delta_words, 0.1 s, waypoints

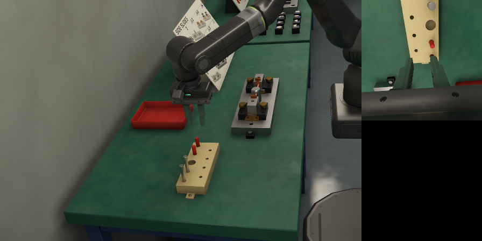R -57 670 1127, 2 100 7, -97 0 26, 27. Base. Camera 830, -8 51 86, 99 15 0

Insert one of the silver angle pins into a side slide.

R left 37 down 22 near 59 tipaway 1 B500500500
